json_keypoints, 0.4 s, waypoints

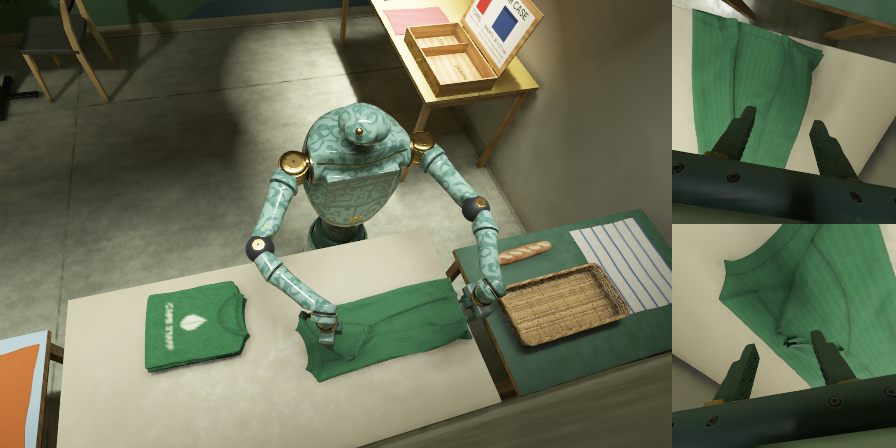R 605 -226 948, 17 14 -98, -92 38 -10, 57. L 640 254 1011, 0 0 -100, 100 -1 0, 60. Base. Camera 911 -401 2293, -48 20 -86, 26 96 8
{"right": {"points": [585.2, -242.4, 1065.5, 640.9, -240.4, 952.4, 569.8, -211.0, 944.3]}, "left": {"points": [639.6, 254.3, 1131.4, 679.9, 254.0, 1011.6, 600.3, 254.5, 1011.3]}, "base": [0.0, 0.0, 0.000]}

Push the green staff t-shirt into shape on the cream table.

{"right": {"points": [577.0, -212.4, 1025.2, 630.6, -207.2, 911.7, 567.8, -167.7, 908.2]}, "base": [0.3, 0.1, 0.000]}
